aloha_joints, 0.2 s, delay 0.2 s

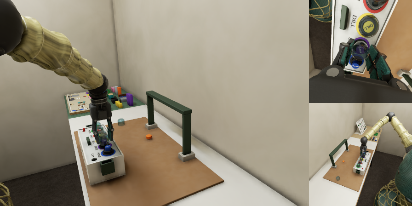R joints 128 50 42 122 -77 -65 -27, 617 -252 146, -1 -1 -100, 100 -7 -1, 43. Torso joints 653. Base. Camera 435 -1068 538, 45 84 -30, 87 -48 -5
[2.238, 0.874, 0.738, 2.130, -1.349, -1.135, -0.469, 0.38, 0.653, 0.000, 0.000, 0.000]

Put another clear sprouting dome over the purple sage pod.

[2.226, 0.870, 0.728, 2.130, -1.364, -1.117, -0.464, 0.37, 0.653, 0.000, 0.000, 0.000]
